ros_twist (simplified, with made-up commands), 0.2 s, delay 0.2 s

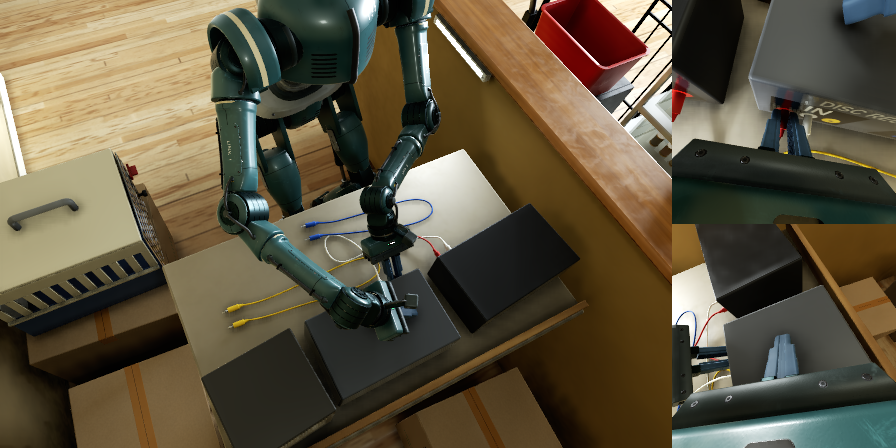R 626 -182 861, 26 67 -70, 94 -35 1, 0. L 530 -128 785, 63 -10 -77, -16 -99 0, 11. Base. Camera 745 -549 1834, -35 33 -88, 60 80 6

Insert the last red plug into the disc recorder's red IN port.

right_twist: {linear: {x: 0.000, y: 0.000, z: 0.000}, angular: {x: 0.00, y: 0.00, z: 0.00}}
right_gripper: {position: 0.000}
left_twist: {linear: {x: -0.005, y: -0.001, z: 0.000}, angular: {x: 0.00, y: 0.00, z: 0.00}}
left_gripper: {position: 0.000}
cmd_vel: {linear: {x: 0.000, y: 0.000}, angular: {z: 0.00}}
